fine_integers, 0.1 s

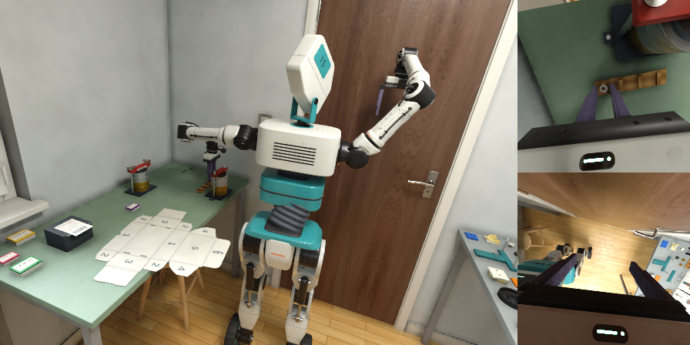R 330 -386 1357, 0 0 -100, 0 -100 0, 128. L 377 535 835, 0 0 -100, -100 9 0, 29. Base. Camera -1157 -126 1566, 90 21 -38, 26 -96 9
32999,-38618,135728,-31406,38,2,12800,37724,53459,83473,21182,-23164,-9,2868,0,0,0

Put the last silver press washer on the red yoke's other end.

33003,-38608,135733,-31407,38,3,12800,37807,53573,82473,21194,-23163,-22,2868,12,-1,0
